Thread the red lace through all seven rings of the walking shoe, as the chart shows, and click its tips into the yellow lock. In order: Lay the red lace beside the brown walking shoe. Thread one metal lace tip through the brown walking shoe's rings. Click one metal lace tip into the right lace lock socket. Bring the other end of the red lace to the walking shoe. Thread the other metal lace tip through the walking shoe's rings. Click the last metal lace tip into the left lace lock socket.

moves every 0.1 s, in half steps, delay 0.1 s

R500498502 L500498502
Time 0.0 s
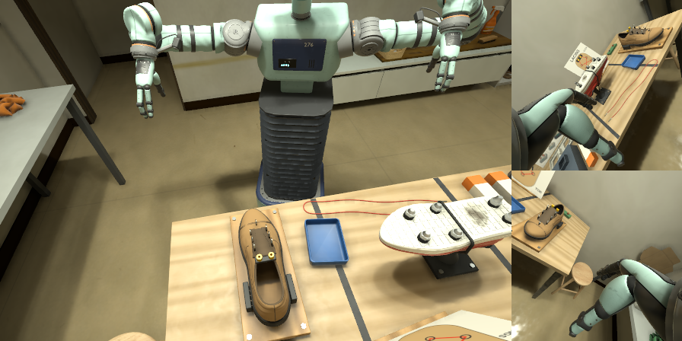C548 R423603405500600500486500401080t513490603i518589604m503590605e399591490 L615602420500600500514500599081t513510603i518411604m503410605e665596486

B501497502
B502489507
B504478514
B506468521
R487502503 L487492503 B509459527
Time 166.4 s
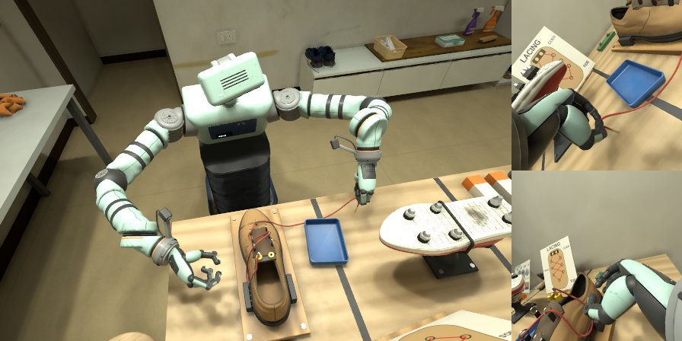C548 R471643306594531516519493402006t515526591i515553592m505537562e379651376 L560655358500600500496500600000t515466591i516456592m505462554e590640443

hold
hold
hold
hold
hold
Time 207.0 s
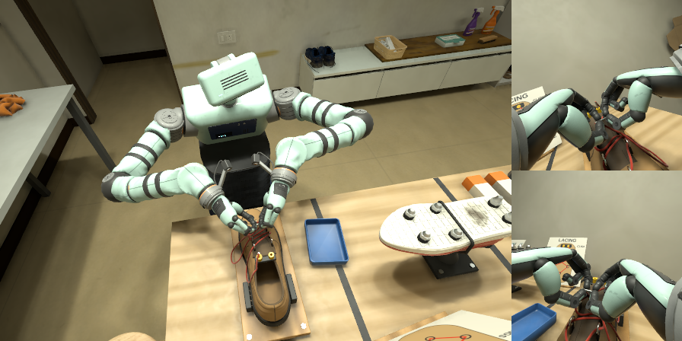C548 R490641329580558484510461408000t514531590i516545592m505537556e385652374 L493641330455576453490548587000t515470591i516456592m506464557e569634416

Rt500497500i499503500
Rt500495500i499507500m500500501
Rt500495500m500499503
Rm500499504
Rt501500500m500500505
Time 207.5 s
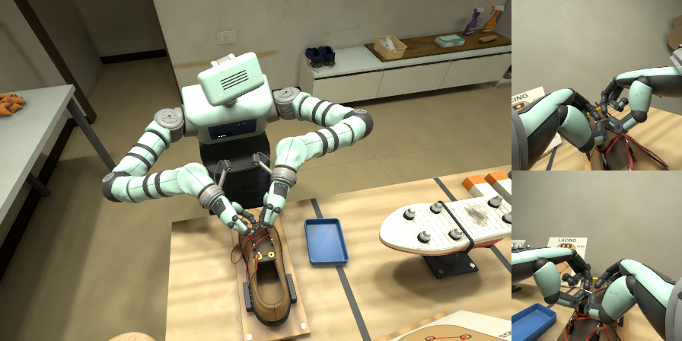C548 R490641329580558484510461408006t514526590i515552591m505537558e385652374 L493641330455576453490548587000t514470590i516457592m506464557e569634416

hold
Rt500501500m500500502
R497496503m500500501
R487492503500498500500
R477490500500496500500 L500500502500496498500
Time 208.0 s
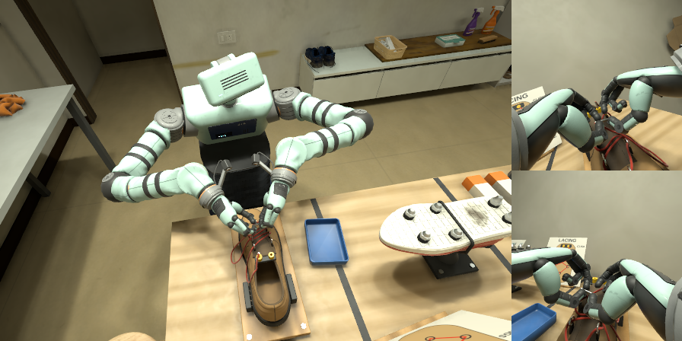C548 R490641329580558484510461408006t515526590i515553592m505537562e385652374 L493641330455576453490548587000t514470590i516457592m506464557e569634416

R472506487498488500500 L501512496499476496500e483502485
R472524474496482499500 L505522489495458495500e468504473
R475532477496484499500 L501524490495464495500e470510474
R483528485496490499500 L497522495497480497500e476512479
R495516497 L500512500498490500500
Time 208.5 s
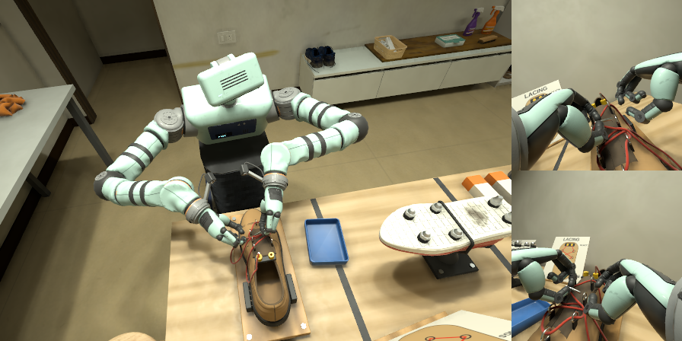C548 R483646325582557492520459411006t514526590i515553592m505537562e378653377 L494647327470576443471550582000t514470590i516457592m506464557e564635412

hold
R501496504
hold
R502498500500500498500
R508500502503500495500 L496496499
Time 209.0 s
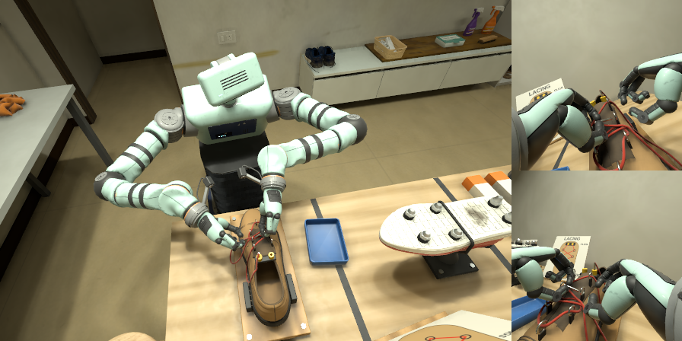C548 R483648324582557493521458412006t514526590i515553592m505537562e377654377 L494648327471576441469551580000t514470590i516457592m506464557e563636411

R514502503504500491500 L495494497500502502500
R514504503 L490496498
R514504503500500498500 L485500496
R512502503500500498500 L483500496
R512502503 L484500498
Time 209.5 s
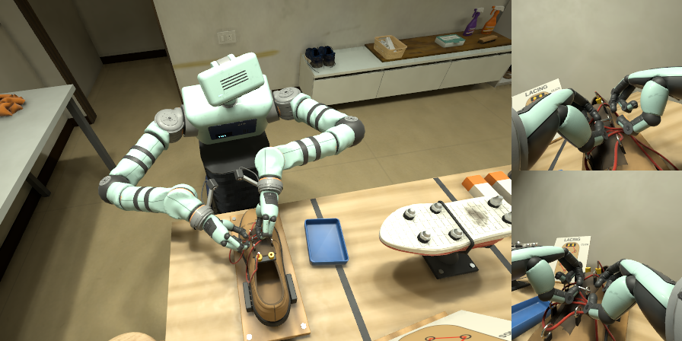C548 R486649324585553494519459411006t514526590i515553592m505537562e379657376 L492648325470575442469550581000t514470590i516457592m506464557e561636409

L490498499
L498496501
hold
hold
Rt500502500i500497500
Rt500504500i500495500
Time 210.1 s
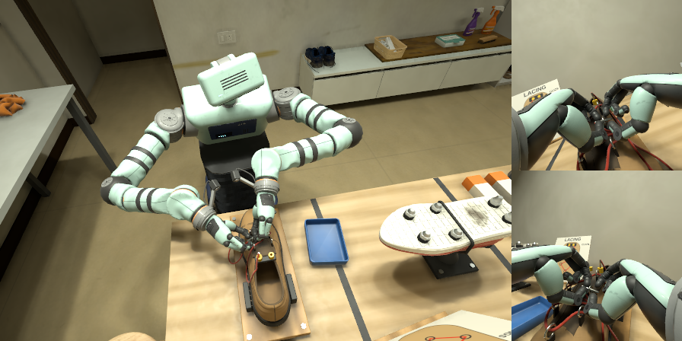C548 R487650324585553494519460411006t514526590i515553592m505537562e380658376 L490649325470575441469551581000t514469590i516457592m506464557e559636408

Rt500504500
Rt500503500i501495500
Rt500498500i500499500
Rt500499499i500498498m500500499
Ri500498498m500500498
Rt501503499i501496498m500500497
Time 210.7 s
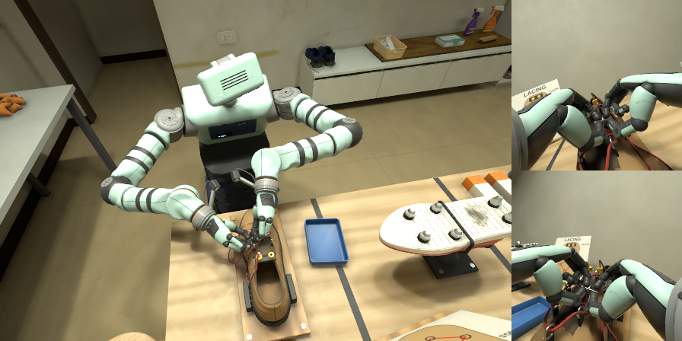C548 R487650324585553494519460411001t514529590i515549592m505537561e380658376 L490649325470575441469551581000t514469590i516457592m506464557e559636408

Ri501496499
Rm500500497
Ri500498500
Ri500499500m500500498
hold
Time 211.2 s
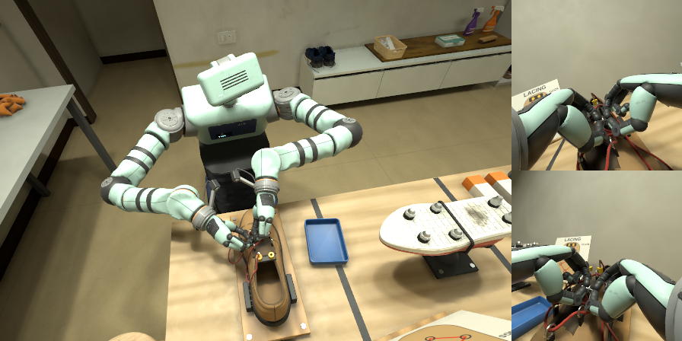C548 R487650324585553494519460411000t515531589i516545591m505537557e380658376 L490649325470575441469551581000t514469590i516457592m506464557e559636408

Ri500499500
hold
Rt500501500
hold
Ri500499500
hold
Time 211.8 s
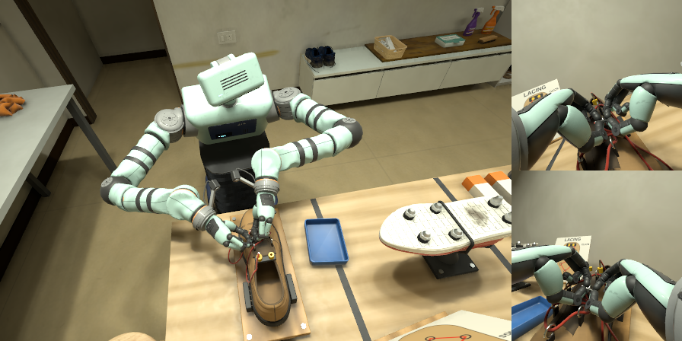C548 R487650324585553494519460411000t515531590i516545591m506537557e380658376 L490649325470575441469551581000t514469590i516457592m506464557e559636408

hold
R503498503
hold
Ri500499500
Rt499502500
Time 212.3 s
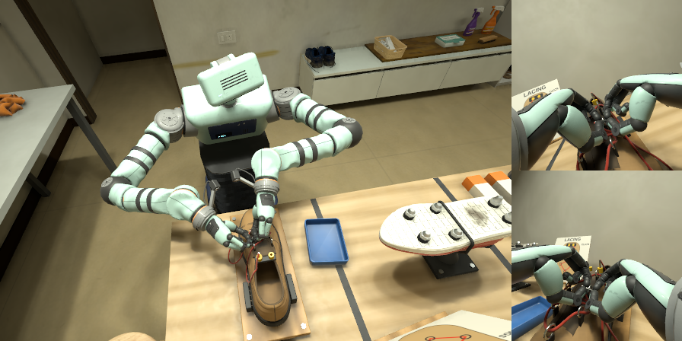C548 R487650324585553494519459411000t515531590i516544591m506537557e380658376 L490649325470575441469551581000t514469590i516457592m506464557e559636408

hold
Rt500502499i500498499
hold
Rt501502499m500500499
hold
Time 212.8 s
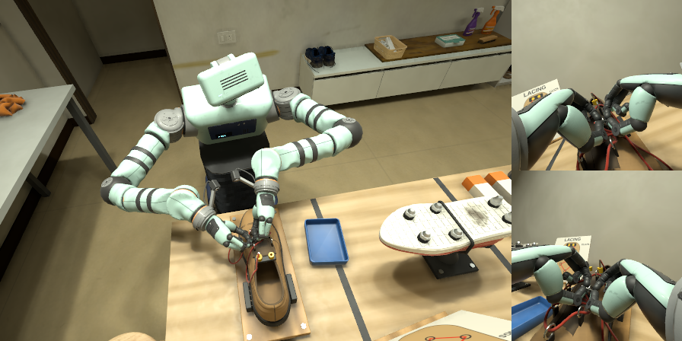C548 R487650324585553494519459411000t515532590i516544591m506537557e380659376 L490649325470575441469551581000t514469590i516457592m506464557e559636408

Ri500498500
hold
hold
Li500501499
Lt501502500i500496500m500500502
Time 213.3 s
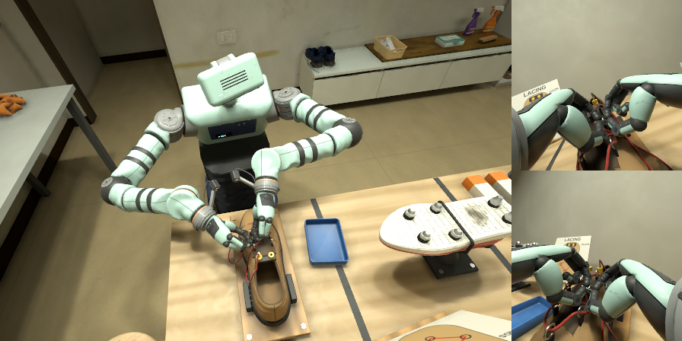C548 R487650324585553494519459411000t515532590i516544591m506537556e380658376 L490649325470575441469551581000t514469590i516457592m506464557e559636408

Lt501506501i499490500m500500504
Lt501508502i499488500
Lt501508502m499500503
Lt501507501
Lt500502499
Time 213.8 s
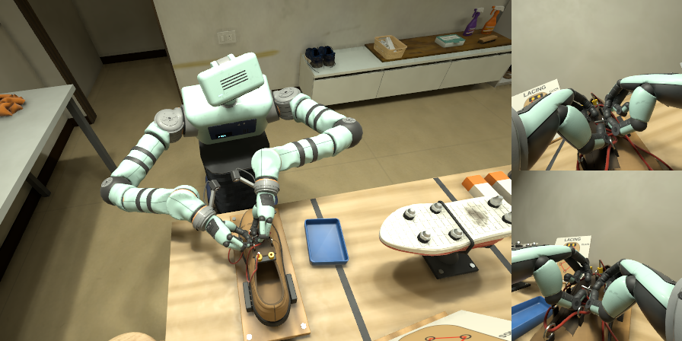C548 R487650324585553494519459411000t515532590i516544591m506537556e380658376 L490649325470575441469551581009t514476591i515445592m506464561e559636408

Lt500501499
hold
hold
R498494501 L503494505
R486492497 L504488509t501500500
R473484493 L505480514
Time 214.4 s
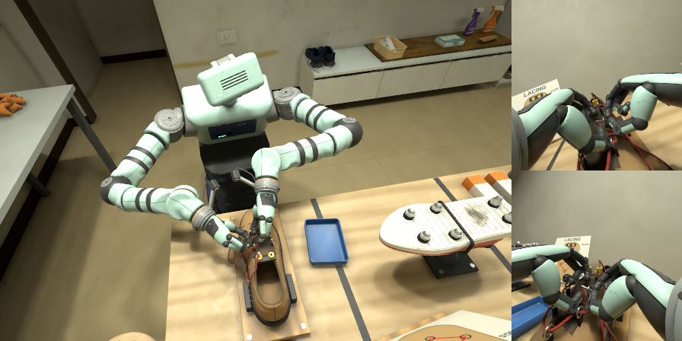C548 R486650324585553494519459411000t515532590i516544591m506537556e380658376 L490648325470575441469551581012t514478591i515444592m505464562e560636408

R465472493m500500501 L505476514t500499500
R451462491499502506500 L505472512
R435460489497506514500t500502499e462448519 L505470512
R422458488495508519500 L508474508500502502500
R415458486494510523500 L515482504499506504500
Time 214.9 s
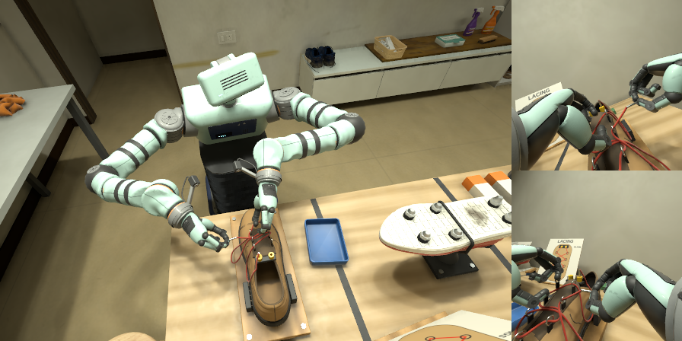C548 R472642320581558491519459411000t515532590i516544592m506536556e372649380 L491642328470575441470551581011t514477591i515444592m505464562e561633410

R413458484494510523500 L521490499499508506500
R415460484494510525500 L521494499500510508500
R415460486494512525500 L521494499500510508500
R413458486494512523500 L523490500498508508500
R413458486494510525500 L523492500498508508500
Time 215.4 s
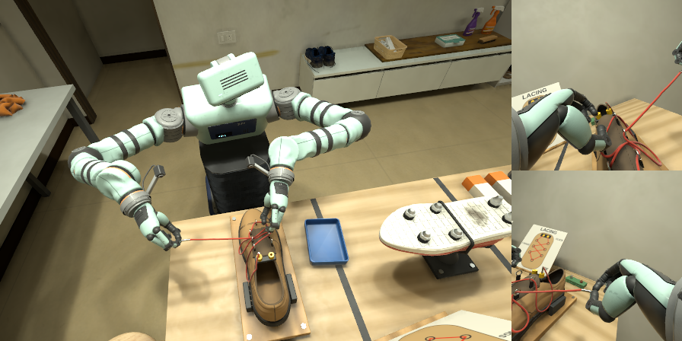C548 R447632315564574479519458411000t515532590i516544592m506537557e361638388 L496640327461573444473549583011t514477591i515444592m505464562e567634414

R415460484494510525500 L523494500500510508500
R417460485494510523500 L521492499500510508500
R417460485494512523500 L521492499498510508500e514502512
R427464487496508517500t500503499i500497498 L521492499499510506500
R443472489498504510500 L523492500500508506500
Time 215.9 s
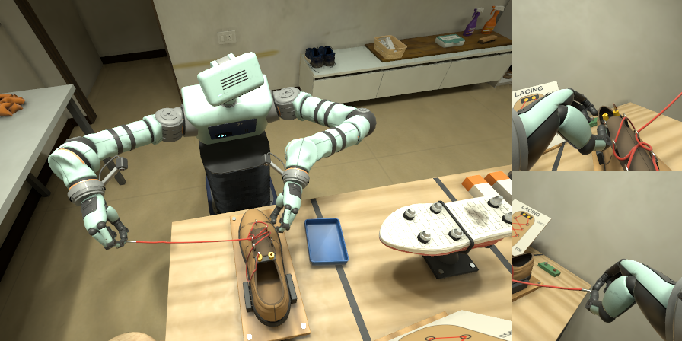C548 R423622310544584469520458412000t515532590i516544592m506537557e357632393 L502638327451569447477548585011t514477591i515444592m505464562e572636418

R463482492m500501499 L523494500500508508500
R486490498i501497498 L523492500498510508500
R519502505499500498500 L523492500498510508500
R561514513498500493500 L521492499500510508500
R584524518497500489500e514508485 L516494500500506506500
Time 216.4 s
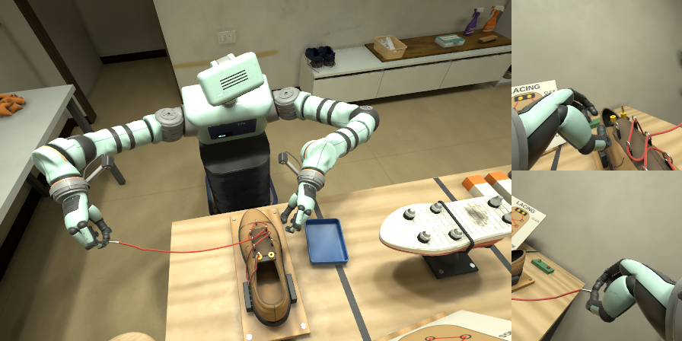C548 R419620309543584468520457412000t515532590i516544592m506537556e356632394 L508637326441565452481547586011t514477591i515444592m505464562e576636422

R592526520495500488500
R592526520495500488500
R590526519497498489500 L499496504
R590526519495498488500
R590526519495498488500
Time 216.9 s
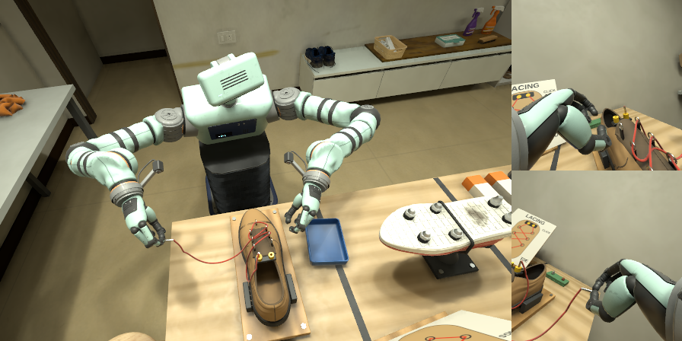C548 R445628314552578465515451414000t515532590i516544591m506537556e361634389 L509636326439564453482547587011t514477591i515444592m505464562e577636423

R592526520495498488500
R590526519495500488500
R590524519495500488500t501502499i500498499
R592520520495498488500i500497499e560528466
R592512521495500488500t501503499e568522468
